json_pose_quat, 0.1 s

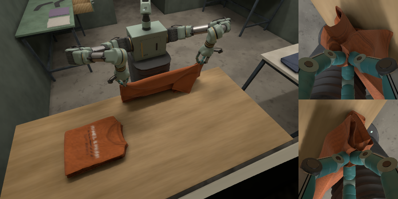R 365 -285 220, -15 0 -99, -99 0 15, 3, tips 0 -6 146, 8 6 146, -9 7 146. L 363 292 221, -15 0 -99, 99 0 -15, 3, tips 0 8 146, 9 -7 146, -8 -5 146. Base. Camera 1034 -345 893, -58 20 -79, 35 94 -2
{"right": {"position": [0.365, -0.285, 0.220], "rotation": [0.054, 0.704, -0.706, -0.054], "gripper": 0.003, "thumb": [0.000, -0.006, 0.146], "index": [0.008, 0.006, 0.146], "middle": [-0.009, 0.007, 0.146]}, "left": {"position": [0.363, 0.292, 0.221], "rotation": [0.054, -0.704, -0.706, 0.054], "gripper": 0.003, "thumb": [0.000, 0.008, 0.146], "index": [0.009, -0.007, 0.146], "middle": [-0.008, -0.005, 0.146]}, "base": [0.000, 0.000, 0.000]}

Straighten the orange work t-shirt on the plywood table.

{"right": {"position": [0.343, -0.285, 0.239], "rotation": [0.070, 0.703, -0.705, -0.070], "gripper": 0.037, "thumb": [0.000, 0.023, 0.126], "index": [-0.023, -0.014, 0.116], "middle": [0.025, -0.015, 0.115]}, "left": {"position": [0.342, 0.293, 0.239], "rotation": [0.070, -0.702, -0.705, 0.070], "gripper": 0.034, "thumb": [0.000, -0.020, 0.126], "index": [-0.024, 0.013, 0.116], "middle": [0.025, 0.014, 0.116]}}
